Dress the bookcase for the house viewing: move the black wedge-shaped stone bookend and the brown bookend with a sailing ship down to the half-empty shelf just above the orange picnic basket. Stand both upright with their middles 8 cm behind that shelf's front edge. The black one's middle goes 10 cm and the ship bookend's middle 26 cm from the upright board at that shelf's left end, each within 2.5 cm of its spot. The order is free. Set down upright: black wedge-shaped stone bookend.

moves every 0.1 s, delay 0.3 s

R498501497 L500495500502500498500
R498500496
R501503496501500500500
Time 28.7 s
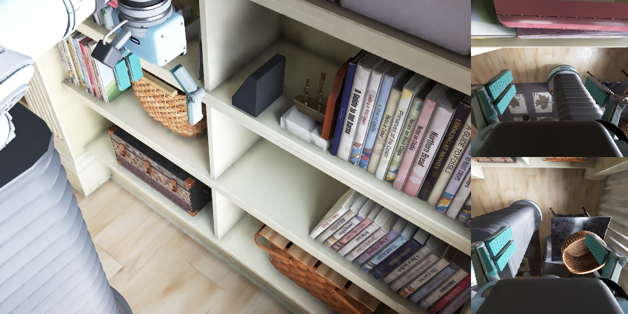C548 R469620385502600500578498438120e437562327 L403680530499600500578500437120e364642483

R507508496502499499500
R514512496504498498500
R520517496506497497500
R525522497507496495500
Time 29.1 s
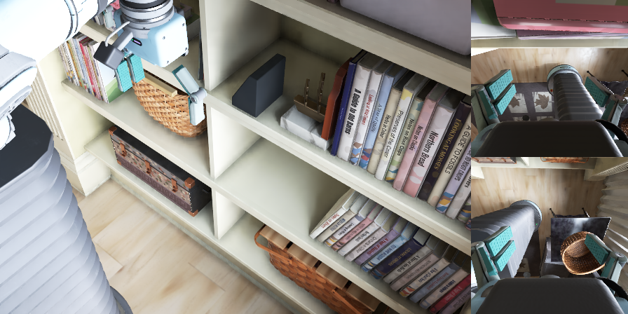C548 R470620385502600500578499438120e437562327 L403679531500600499578500437120e364641484

R529527499508495494500
R533533502510495493500
R534538504511495492500
R533543507512495491500
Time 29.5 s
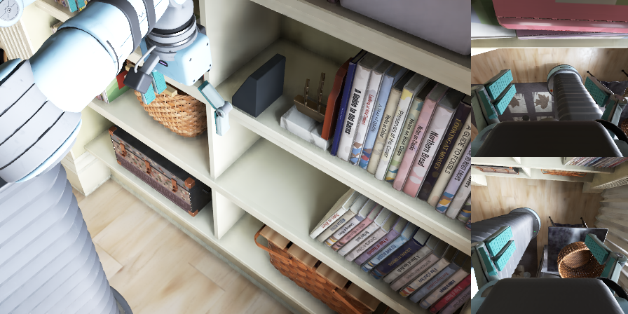C548 R480627386506599509581500442120e445573322 L403679531500600499577500437120e364641484

R534543514515496488500
R528548519514497488500e523582515
R519557521514499493500
R501563521514501498500
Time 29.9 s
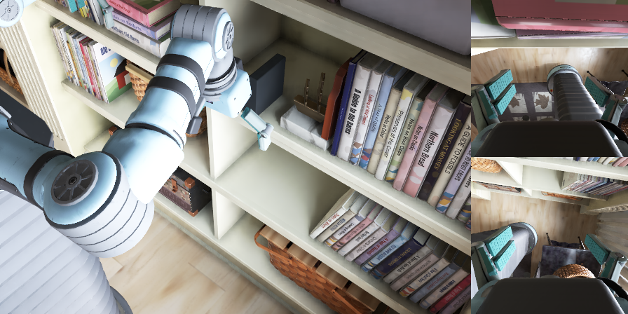C548 R495642392514595526586501449120e459598319 L403679531500600499577500437120e364641484

R489561519516502499500
R521532521520502479500
R528521527521503474500
R513524533519504481500
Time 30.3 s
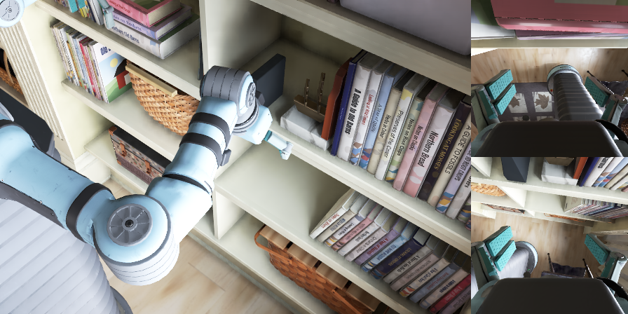C548 R503665407519587545587507451120e464620322 L403679531499600499578500437120e364641484

R495531538517505488500
R490525538515505490500
R486520537513505491500
R484515534511505493500
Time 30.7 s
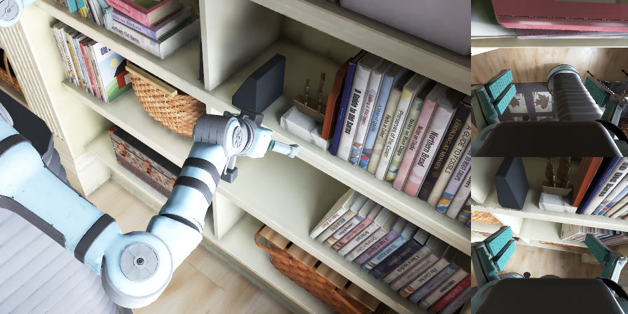C548 R511677422540565564586499448120e461643326 L403679530499600499577500437120e364641484

R483512530510505494500
R484508524508505495500
R486506519506504496500
R488503515505504496500
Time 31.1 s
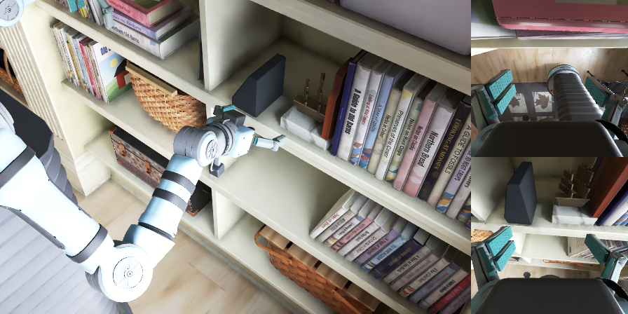C548 R506685438550549571582499443120e448671341 L403679531499600499578500437120e364641484

R490502510
R493501506502501499500
hold
hold
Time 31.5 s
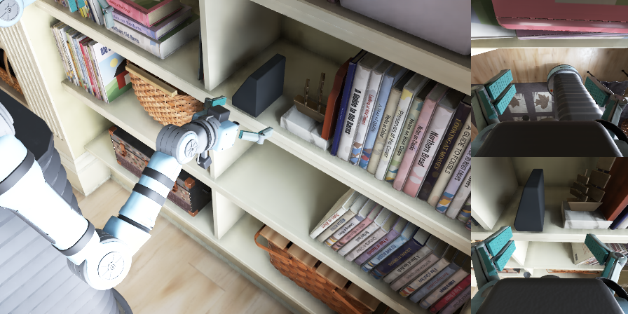C548 R501687446557541572579500438120e436681352 L403679531499600499577500437120e364641484

R499501497
hold
R499500498501501499500
hold
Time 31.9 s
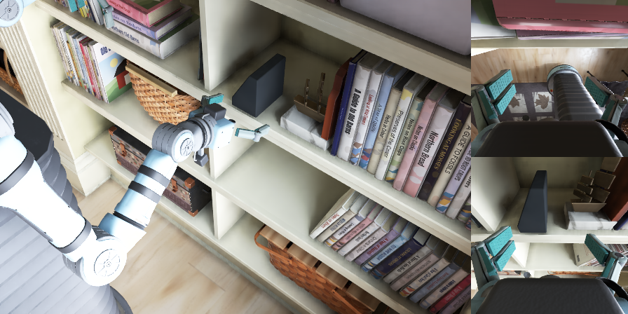C548 R500687447557540572578500438120e433683355 L403679531500600499577500437120e364641484

R499501499
R498502502
R498503508502500499500
R496505516503500497500
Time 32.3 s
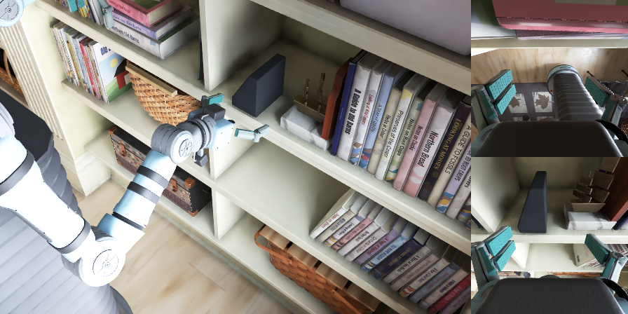C548 R500687447558539572578500437120e432683355 L403679531500600499577500437120e364641484

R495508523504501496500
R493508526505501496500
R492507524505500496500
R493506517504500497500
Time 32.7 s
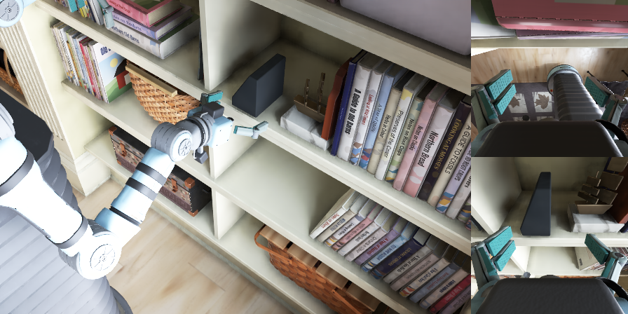C548 R499688453559535573578500437120e430685359 L403679531499600499577500437120e364641484

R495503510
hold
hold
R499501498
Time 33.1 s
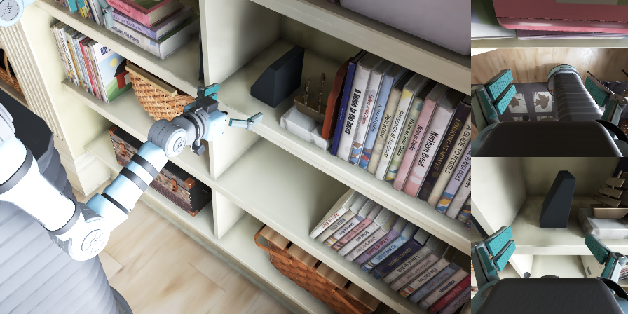C548 R497691462561528574577500437120e423687369 L403679531499600499578500437120e364641484

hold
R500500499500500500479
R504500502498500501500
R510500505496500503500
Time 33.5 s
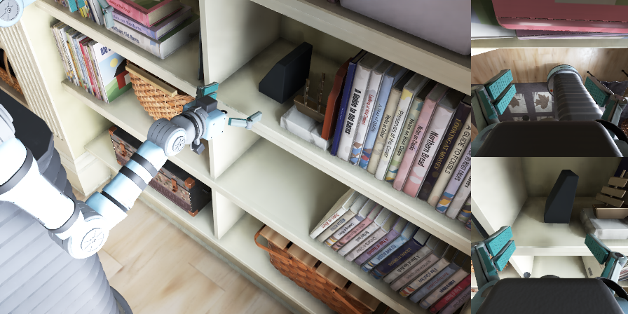C548 R497691462561528574577500437120e422687370 L403679531500600499577500437120e364641484

R518499511492499506500
R525498516489499509500
R529498519487499511500
R529498520487500511500
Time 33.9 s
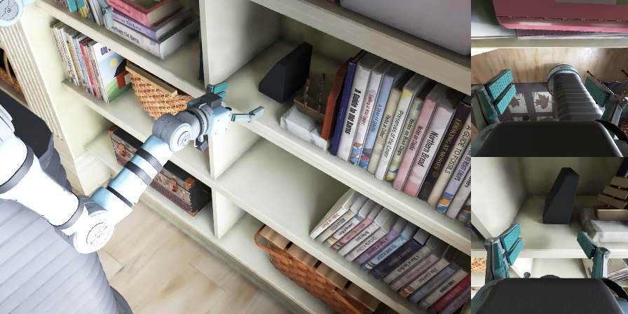C548 R500691464560532573578500437099e424686373 L403679531500600499578500437120e364641484

R526499522491500508500
R523501524
R520503525
R517497525501500499500
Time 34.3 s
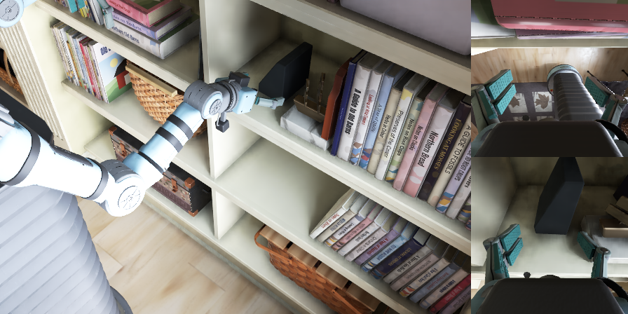C548 R512691474553552567578500438099e438677386 L403679531499600499577500437120e364641483

R512494519
R505495509
R499497501
L499492499
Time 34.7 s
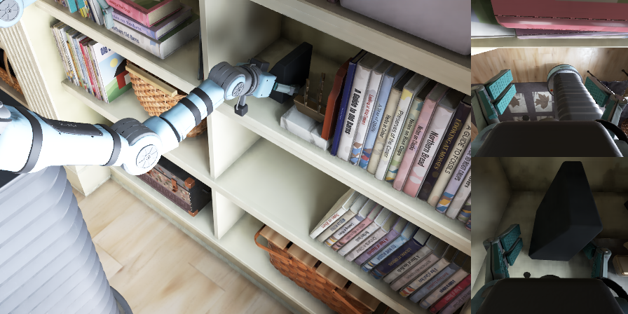C548 R522692486552553567579501438099e446663400 L403679531499600499578500437120e364641483

hold
hold
hold
R495488497502500498460
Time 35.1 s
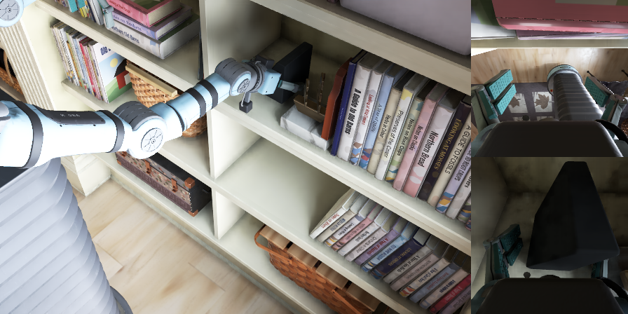C548 R524693488552555566578500438099e448657404 L403679531500600499577500437120e364641484

R495488496502500498460
R495489496502499498460
R495489496502499498460
R493489499502499498490
R493489499501499498490
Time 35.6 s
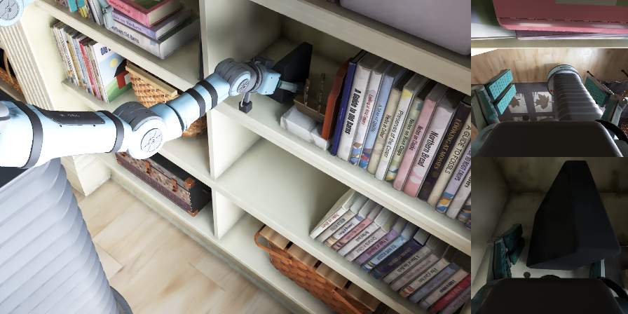C548 R524693488552555566578500438086e448657404 L403679531500600499577500437120e364641484

R493489499501499498490
R492489498
R488490495502499498500
R481493489501499499500
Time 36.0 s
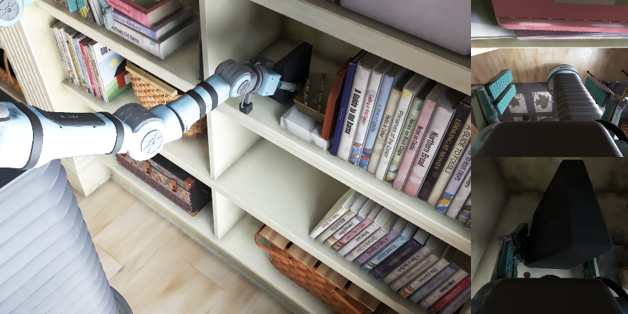C548 R524694487552555566578500438076e448658404 L403679531499600499577500437120e364641484

R474498482500500500500
R471498480
R474497481
R481495487
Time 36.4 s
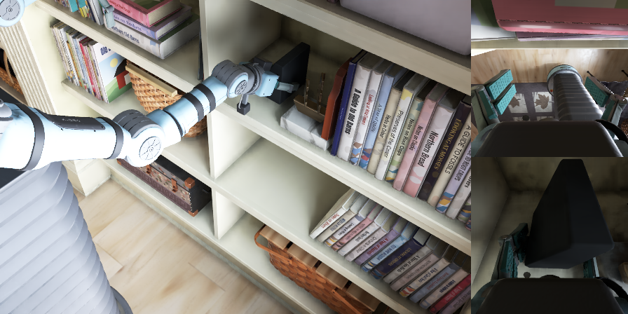C548 R522694486552555565578501437075e446662401 L403679531500600499578500437120e364641484

R487495491
R491495494 L497493498
R497498497500500500500
R499498499 L497492499503500497500
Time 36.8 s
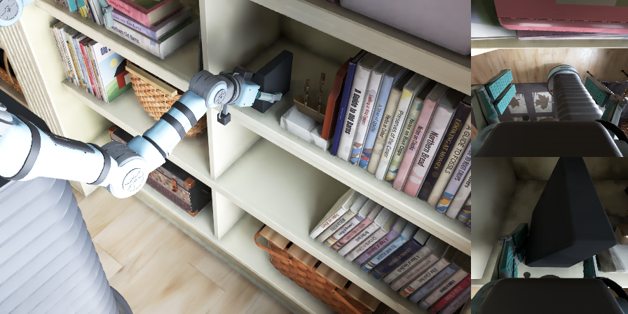C548 R511694478552555565578501437075e439673393 L403679531500600499577500437120e364641484

hold
hold
hold
R498499497
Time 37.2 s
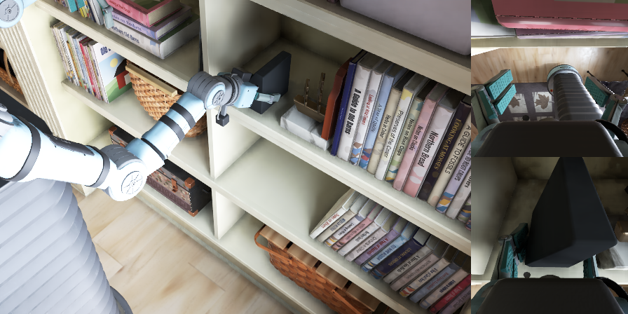C548 R511694477552556565578501437075e439673393 L403679530500600499577500437120e364641483

hold
hold
hold
R498499498500500500527 L499494498504500497500
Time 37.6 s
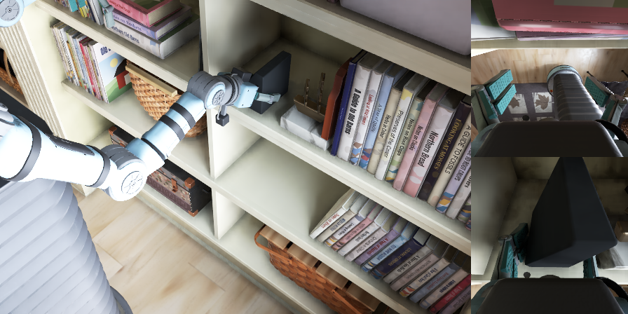C548 R511694477552556565578501437075e439673393 L403679531500600499577500437120e364641484

R499498499 L499494499505500496500
L500496500507500495500
R499500499501501499500 L501497502508500493500
R499501499504501496500 L501499501510500492500
